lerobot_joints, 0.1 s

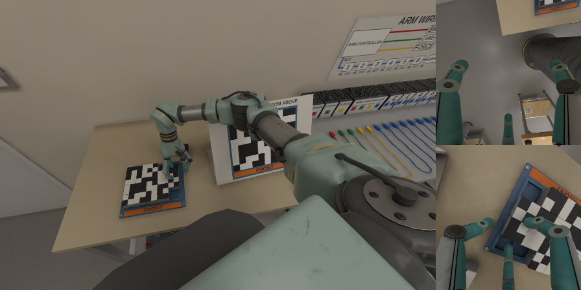R joints 71 20 -92 68 -117 97 130, 510 -96 46, -26 11 -96, 38 93 1, 60, tips 0 -38 147, 33 19 147, -33 19 147. L joints -8 127 15 117 -83 93 -87, 354 385 407, 0 0 -100, 0 -100 0, 142, tips 0 82 147, 71 -41 147, -71 -41 147. Torso joints 490. Base. Head -31 50. Camera 92 -38 671, 55 -33 -77, -52 -86 0
{"right_j1.pos": 71.2, "right_j2.pos": 19.9, "right_j3.pos": -92.1, "right_j4.pos": 68.4, "right_j5.pos": -117.0, "right_j6.pos": 96.5, "right_j7.pos": 130.0, "right_grip.pos": 42, "right_thumb_x.pos": 0.0, "right_thumb_y.pos": -37.7, "right_thumb_z.pos": 146.6, "right_index_x.pos": 33.0, "right_index_y.pos": 19.4, "right_index_z.pos": 146.6, "right_middle_x.pos": -33.3, "right_middle_y.pos": 19.2, "right_middle_z.pos": 146.6, "left_j1.pos": -7.7, "left_j2.pos": 127.1, "left_j3.pos": 14.9, "left_j4.pos": 117.0, "left_j5.pos": -82.5, "left_j6.pos": 93.3, "left_j7.pos": -87.2, "left_grip.pos": 100, "left_thumb_x.pos": 0.0, "left_thumb_y.pos": 82.0, "left_thumb_z.pos": 146.6, "left_index_x.pos": 71.1, "left_index_y.pos": -41.1, "left_index_z.pos": 146.5, "left_middle_x.pos": -71.1, "left_middle_y.pos": -41.0, "left_middle_z.pos": 146.5, "t1.pos": 489.7, "forward.pos": 0.0, "left.pos": 0.0, "turn_left.pos": 0.0, "pan.pos": -31.0, "tilt.pos": 50.1}

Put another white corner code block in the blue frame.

{"right_j1.pos": 72.4, "right_j2.pos": 20.5, "right_j3.pos": -92.0, "right_j4.pos": 70.0, "right_j5.pos": -116.8, "right_j6.pos": 97.6, "right_j7.pos": 130.5, "right_grip.pos": 42, "right_thumb_x.pos": 0.0, "right_thumb_y.pos": -37.2, "right_thumb_z.pos": 147.2, "right_index_x.pos": 32.8, "right_index_y.pos": 19.4, "right_index_z.pos": 146.6, "right_middle_x.pos": -34.0, "right_middle_y.pos": 19.4, "right_middle_z.pos": 146.1, "left_j1.pos": -7.7, "left_j2.pos": 127.1, "left_j3.pos": 14.9, "left_j4.pos": 117.0, "left_j5.pos": -82.5, "left_j6.pos": 93.3, "left_j7.pos": -87.2, "left_grip.pos": 100, "left_thumb_x.pos": 0.0, "left_thumb_y.pos": 82.0, "left_thumb_z.pos": 146.6, "left_index_x.pos": 71.1, "left_index_y.pos": -41.1, "left_index_z.pos": 146.5, "left_middle_x.pos": -71.1, "left_middle_y.pos": -41.0, "left_middle_z.pos": 146.5, "t1.pos": 489.7, "forward.pos": 0.0, "left.pos": 0.0, "turn_left.pos": 0.0, "pan.pos": -31.1, "tilt.pos": 50.1}
